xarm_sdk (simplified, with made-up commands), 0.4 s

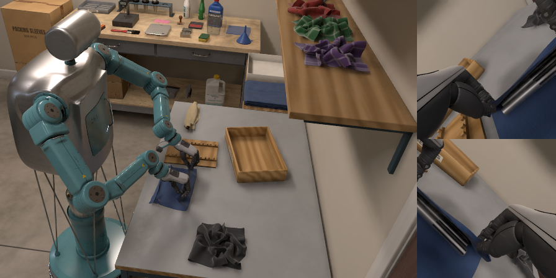R 492 -93 863, 18 1 -98, 98 7 18, 0, tips 14 37 125, 22 50 125, 3 48 126. L 498 95 850, 18 -2 -98, -98 6 -18, 0, tips 13 -36 125, 18 -48 125, 4 -48 125. Base. Camera 673 -1177 1960, -7 80 -59, 99 13 6
right.set_servo_cartesian([491.9, -93.1, 863.1, 169.6, 0.2, 94.2])
right.set_gripper_position(0)
right.move_thumb(14.0, 37.2, 124.7)
right.move_index(21.8, 49.8, 125.5)
right.move_middle(3.5, 48.0, 125.8)
left.set_servo_cartesian([497.7, 95.3, 849.6, -169.5, -0.3, -93.7])
left.set_gripper_position(0)
left.move_thumb(13.0, -35.8, 125.1)
left.move_index(18.2, -48.1, 124.6)
left.move_middle(4.3, -47.8, 124.8)
base.move(0.0, 0.0, 0.0)

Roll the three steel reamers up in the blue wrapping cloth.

right.set_servo_cartesian([477.3, -93.4, 848.8, 166.9, 0.0, 94.1])
right.set_gripper_position(2)
right.move_thumb(16.8, 55.4, 118.2)
right.move_index(20.4, 38.7, 121.0)
right.move_middle(5.2, 40.6, 122.3)
left.set_servo_cartesian([485.8, 95.1, 842.3, -166.8, 0.3, -93.7])
left.set_gripper_position(1)
left.move_thumb(17.1, -56.8, 117.7)
left.move_index(19.3, -36.6, 119.4)
left.move_middle(4.7, -42.7, 121.9)
base.move(0.0, 0.2, 0.0)
